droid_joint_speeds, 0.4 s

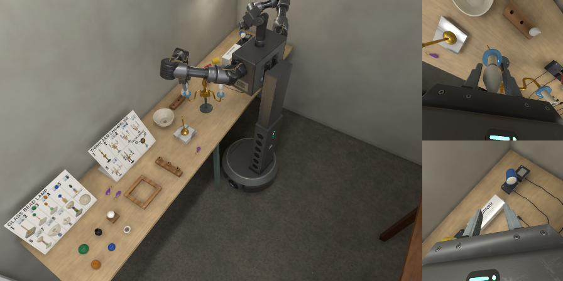R joints 115 63 -126 120 -67 -36 -9, 538 -481 328, 57 -29 -77, -47 -88 -1, 46. L joints 115 51 -121 126 -70 8 11, 425 330 307, -2 -4 -100, 49 -87 3, 45. Torso joints 936. Base. Camera -785 1344 1752, 41 -43 -80, -75 -66 -4

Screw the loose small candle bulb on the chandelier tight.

[0.00, 0.00, 0.00, 0.00, 0.00, 0.00, 0.00, 0.58, 0.00, 0.00, 0.00, 0.00, 0.00, 0.00, 0.01, 0.62, 0.000, 0.000, 0.000, 0.000]
